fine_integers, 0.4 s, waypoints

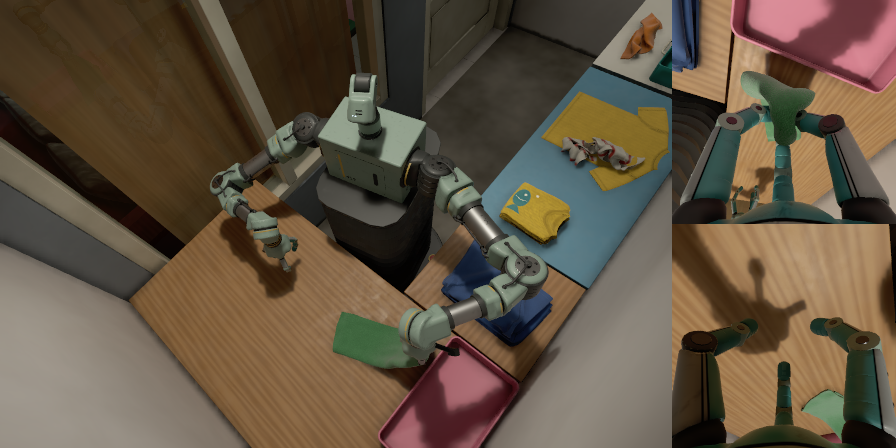R 387 -191 879, 0 -1 -100, -30 95 -1, 68, tips 0 -42 147, 36 21 147, -36 21 147. L 475 363 1024, 0 -1 -100, 79 62 -1, 5, tips 0 10 147, 13 -8 145, -6 -5 147. Base. Camera 674 439 2204, -32 -35 -88, -50 85 -16
38652,-19131,87910,4722,-31056,121,6757,0,-4157,14655,3624,2113,14699,-3620,2098,14684,47494,36276,102391,13744,28242,-113,549,0,980,14671,1260,-790,14497,-561,-508,14691,0,0,0

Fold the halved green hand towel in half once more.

38650,-19131,87913,4724,-31058,120,6764,0,-4183,14677,3610,2115,14706,-3646,2104,14680,46616,41944,101317,13747,28262,-64,2919,0,-1787,12791,-1724,994,12110,2612,1497,11605,11,2,-2
